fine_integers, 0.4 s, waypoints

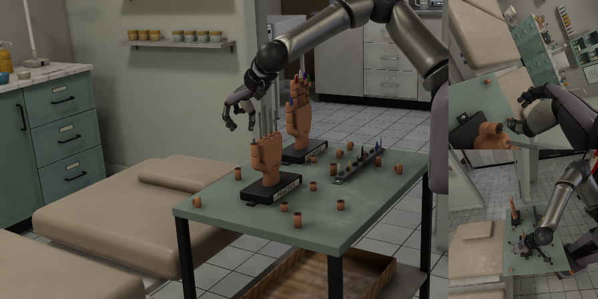R 565 -122 1063, -1 -19 -98, 99 -11 1, 33, tips 12 16 104, 20 62 105, 5 62 105, -9 34 53. Base. Camera 93 1188 1468, 35 -88 -31, -94 -34 -8
56464,-12176,106273,22369,19973,-2070,3348,1222,1639,10438,1992,6249,10512,478,6246,10540,-858,3423,5301,0,0,0

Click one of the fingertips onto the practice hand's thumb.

66941,-7844,94798,26557,16440,-501,3428,1236,1604,10439,1989,6216,10509,473,6241,10530,-861,3372,5541,-9,4,0
